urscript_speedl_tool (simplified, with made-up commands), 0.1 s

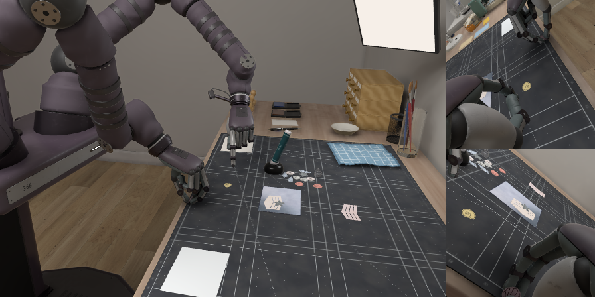R -76 492 885, 9 100 -1, 98 -9 -15, 2, tips 15 31 139, 23 48 141, 7 49 140, -9 34 64, -22 33 58. L 44 461 1115, 0 100 0, -2 0 100, 0, tips 32 -81 98, 22 -121 138, 5 -32 67, -9 -30 61, -22 -31 56. Camera 509, 1 37 93, 100 -2 0

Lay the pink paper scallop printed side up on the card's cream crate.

right: speedl(in_tool([0.004, -0.005, -0.013, 0.00, 0.00, 0.00]), a=5)
right: rq_move(255)
right: set_thumb([0.000, 0.000, 0.000])
right: set_index([0.000, 0.000, 0.000])
right: set_middle([0.001, -0.015, -0.006])
right: set_ring([0.000, 0.000, 0.000])
right: set_little([0.000, 0.010, -0.009])
left: speedl(in_tool([0.000, 0.000, 0.000, 0.00, 0.00, 0.00]), a=5)
left: rq_move(255)
left: set_thumb([0.000, 0.000, 0.000])
left: set_index([0.000, 0.000, 0.000])
left: set_middle([0.000, 0.000, 0.000])
left: set_ring([0.000, 0.000, 0.000])
left: set_little([0.000, 0.000, 0.000])
